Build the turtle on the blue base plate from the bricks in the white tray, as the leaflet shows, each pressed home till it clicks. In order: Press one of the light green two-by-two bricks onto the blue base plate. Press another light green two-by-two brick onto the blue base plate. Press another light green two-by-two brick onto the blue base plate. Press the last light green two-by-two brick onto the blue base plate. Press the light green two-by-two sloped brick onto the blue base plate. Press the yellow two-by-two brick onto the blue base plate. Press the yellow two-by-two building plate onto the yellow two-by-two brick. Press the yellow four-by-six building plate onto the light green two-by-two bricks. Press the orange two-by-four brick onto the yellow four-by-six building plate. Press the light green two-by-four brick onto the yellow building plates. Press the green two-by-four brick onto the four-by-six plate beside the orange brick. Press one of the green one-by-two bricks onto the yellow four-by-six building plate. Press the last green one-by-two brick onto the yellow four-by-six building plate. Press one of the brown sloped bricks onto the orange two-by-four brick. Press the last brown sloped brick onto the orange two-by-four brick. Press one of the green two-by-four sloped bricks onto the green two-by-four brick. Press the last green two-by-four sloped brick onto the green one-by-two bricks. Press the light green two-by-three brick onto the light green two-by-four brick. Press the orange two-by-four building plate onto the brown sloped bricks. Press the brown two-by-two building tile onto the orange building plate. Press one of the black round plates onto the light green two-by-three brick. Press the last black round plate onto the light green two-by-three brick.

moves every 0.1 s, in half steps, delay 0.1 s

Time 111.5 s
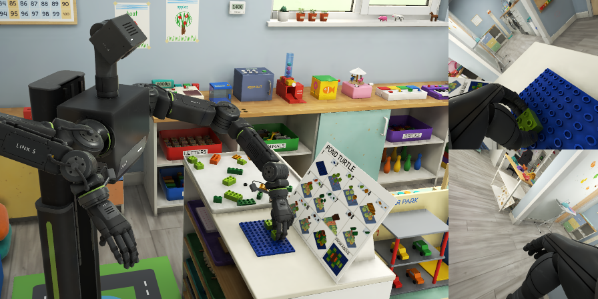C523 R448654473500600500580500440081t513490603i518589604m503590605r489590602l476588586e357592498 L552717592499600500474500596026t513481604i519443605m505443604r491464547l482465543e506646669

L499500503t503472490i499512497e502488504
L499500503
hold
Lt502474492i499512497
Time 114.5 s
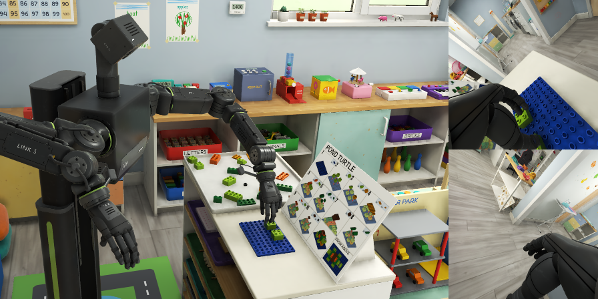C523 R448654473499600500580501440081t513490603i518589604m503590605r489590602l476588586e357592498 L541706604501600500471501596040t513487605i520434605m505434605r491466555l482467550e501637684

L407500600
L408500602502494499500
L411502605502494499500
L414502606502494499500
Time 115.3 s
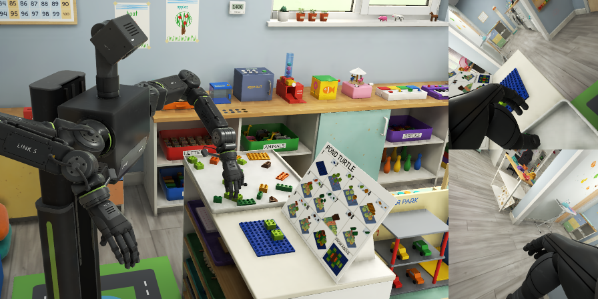C523 R448654473499600500580501440081t513490603i518589604m503590605r489590602l476588586e357592498 L512705639505600501465501594040t513487605i520434605m505434605r491466555l482467550e467631714

L428502615501494497500
L431502618501494497500e359470520
L437502621503494497500e359474510
L439502622e364482499
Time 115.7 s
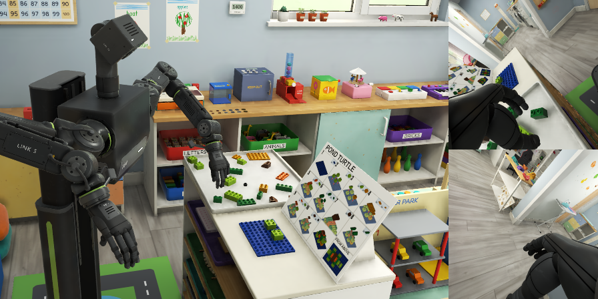C523 R448654473500600500580501440081t513490603i518589604m503590605r489590602l476588586e357592498 L500705659507600502462501592040t513487605i520434605m505434605r491466555l482467550e444625720

L440502624502496499500e371486490
L444502624502494499500e378498482
L450502626501494497500e390502478
L453502629503494497500e408512475
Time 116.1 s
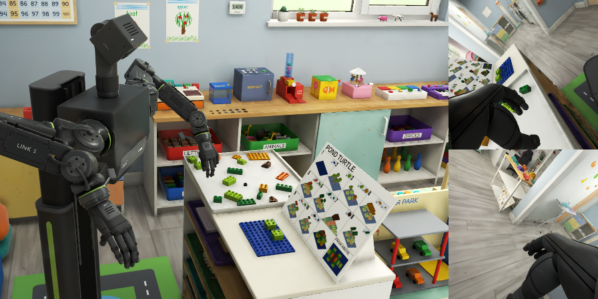C523 R448654473500600500580500440081t513490603i518589604m503590605r489590602l476588586e357592498 L491704679508600503459500591040t513487605i520434605m505434605r491466555l482467550e422623719

L456502630503494497500e426512476
L460502631
L462502630502494499500
L466502630502494499500
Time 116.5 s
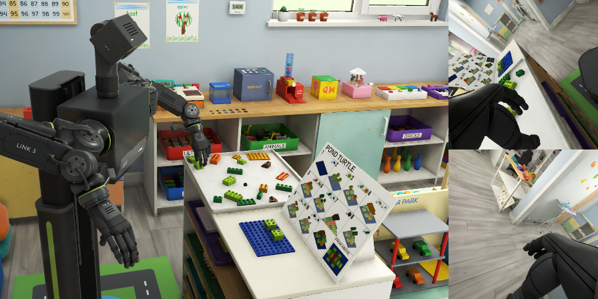C523 R448654473500600500580500440081t513490603i518589604m503590605r489590602l476588586e357592498 L484704698510599504456501590040t513487605i520434605m505434605r491466555l482467550e408626715

L469502631503494497500
L474500623503494497500
L479500612
L483500596504496498500
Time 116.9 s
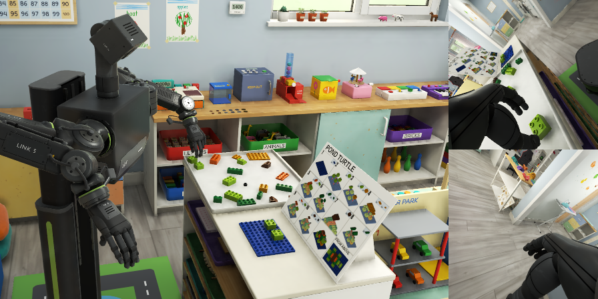C523 R448654473500600500580500440081t513490603i518589604m503590605r489590602l476588586e357592498 L479704720512599505454501589040t513487605i520434605m505434605r491466555l482467550e405629714

L488502578504496498500
L494502550
L499502524503498501500
hold
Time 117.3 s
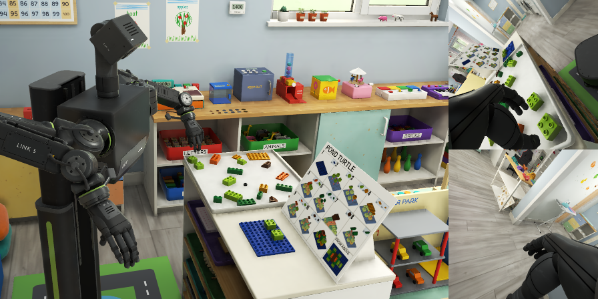C523 R448654473500600500580500440081t513490603i518589604m503590605r489590602l476588586e357592498 L476704734513599506452501587040t513487605i520434605m505434605r491466555l482467550e407632715

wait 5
L502502499
hold
hold
L499512492500492500500
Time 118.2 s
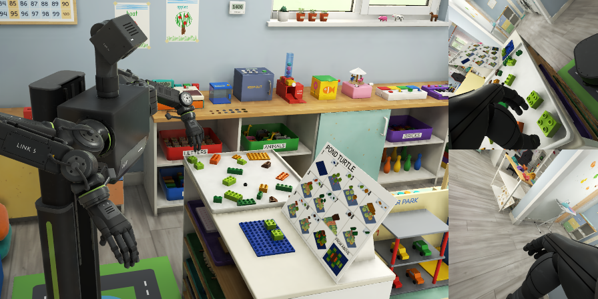C523 R448654473500600500580500440081t513490603i518589604m503590605r489590602l476588586e357592498 L476704735512599506451500587040t513487605i520434605m505434605r491466555l482467550e408632715

L495522487500484500500
L491530484502476499500
L491532484502476499500
L495538489500482500500
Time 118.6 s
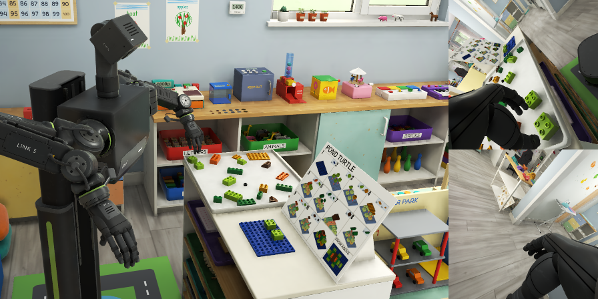C523 R448654473500600500580500440081t513490603i518589604m503590605r489590602l476588586e357592498 L476706734512599507447500585040t513487605i520434605m505434605r491466555l482467550e406632714

L497544493
L501544497
L502538499
L500526500
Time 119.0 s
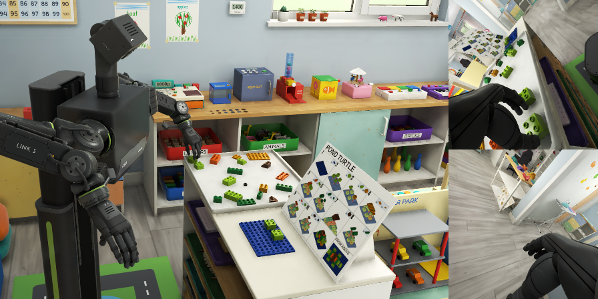C523 R448654473500600500580500440081t513490603i518589604m503590605r489590602l476588586e357592498 L475713732511599508439500579040t513487605i520434605m505434605r491466555l482467550e405635713

hold
hold
hold
Lt500497500i500503500m500502500
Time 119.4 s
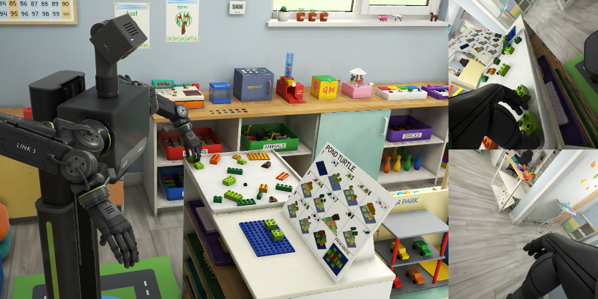C523 R448654473500600500580500440081t513490603i518589604m503590605r489590602l476588586e357592498 L475716732511599508439500579040t513487605i520434605m505434605r491466555l482467550e406637713

Lt500495500i500505500m500504500
Lm500504500
Lt500495500i500505500m500504500
Lt500496500i500505500m500504500
Lt500496500m500504500
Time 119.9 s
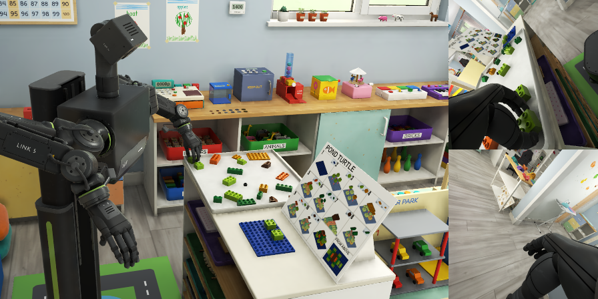C523 R448654473500600500580500440081t513490603i518589604m503590605r489590602l476588586e357592498 L475716732511599508439500579031t513483605i520439605m505438605r491466555l482467550e406637713

L502502499t500492498m500503499
Lt502475492i498511497m500510497r500500498l500500498
Lt504462483i497518494m499516493
Lt505463482i497520493m499518492r500500498
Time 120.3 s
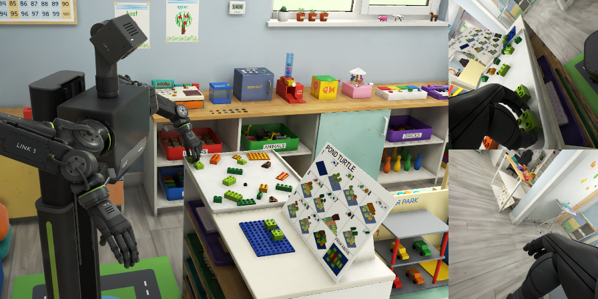C523 R448654473500600500580500440081t513490603i518589604m503590605r489590602l476588586e357592498 L475716732511599508439500579027t513480604i520441606m505440605r491466555l482467549e406637713

L500500500t505463483i498521493m499519492r500500498l501500498
L500490500t504466485m500518493r500500498
L500476500t503470488i499518495m500515495r500500498l501499498
L502460499t503475491i498514496m500512496r500500498l500500498
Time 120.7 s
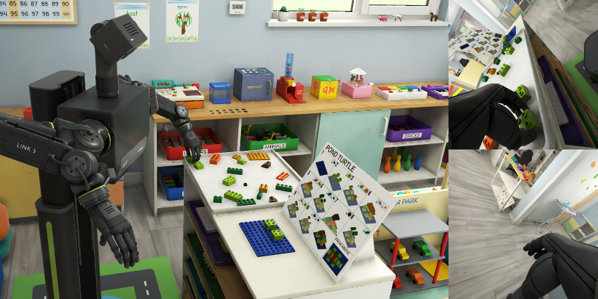C523 R448654473500600500580500440081t513490603i518589604m503590605r489590602l476588586e357592498 L475716732511599508439500579025t513479604i520441605m504441605r491466552l482467547e405637713

L501450497t502481494i498511497m500509497r500500498l500500498
L501460497t501486497i499508498m500507498r500500498l500500498
Lt501489498i499507499m500505499r500499498
Lt501491498i500506499m500504499
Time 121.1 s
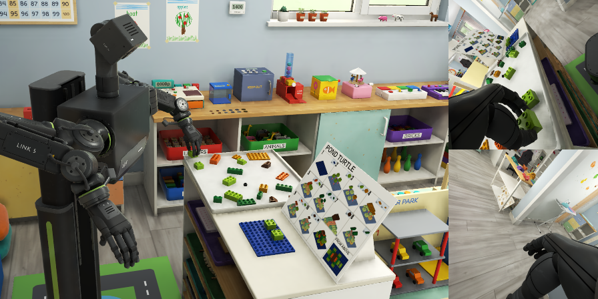C523 R448654473500600500580500440081t513490603i518589604m503590605r489590602l476588586e357592498 L475708732511599509439500579026t513480604i520441606m505441605r492466549l482466544e403633713

Li499505499r500499499l500499499
Lt501489498r500499499
Lt502485496i499508498m500507498
L505500491t502477493i499512496m500511496
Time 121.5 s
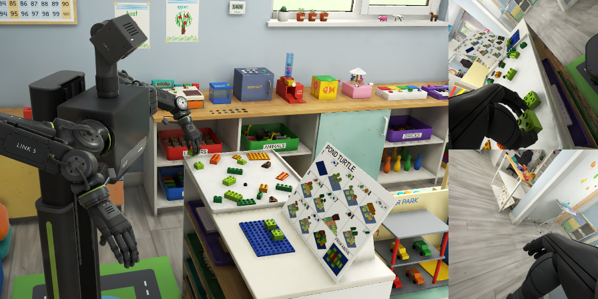C523 R448654473500600500580500440081t513490603i518589604m503590605r489590602l476588586e357592498 L475707732511599508439500579027t513481605i520441606m505441605r492465548l482466543e403632713

L513496473500502500500t503475492i499513496r500499500
L523496450500504500500t503474492i498514496m499512496
L533496426500506500500t503473490
L542498405500508500500r500500499
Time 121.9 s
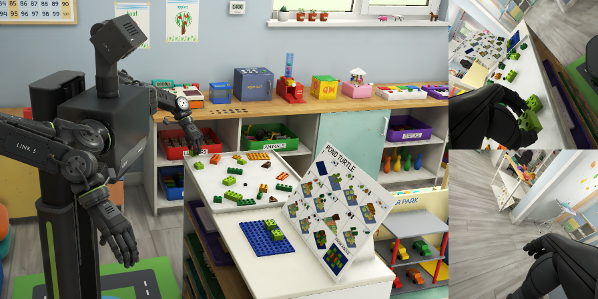C523 R448654473500600500580500440081t513490603i518589604m503590605r489590602l476588586e357592498 L477707728511599508440500580026t513480605i520442605m505441605r492464547l482465543e403631713

L550500389499510498500t503475492i499513497m500511496e520472511
L553500381499510498500t502478493m500511496e536472515
L556502376497510499500t502480494i499511497m500510496e547474520
L556500376497510499500t501484496i499509498m500508498e558480520
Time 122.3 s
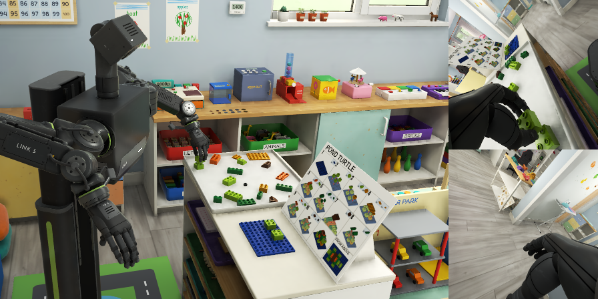C523 R448654473500600500580500440081t513490603i518589604m503590605r489590602l476588586e357592498 L484706711512599508444500583026t513480604i520441606m505441605r492464547l482465543e406627715

L555502374497510499500t501487497i499507498m500506498
L555502374497512499500t501489498m500505499
L557502373497512499500t501490498i499506499m500504499
L557502373497512499500t501487497m500505498
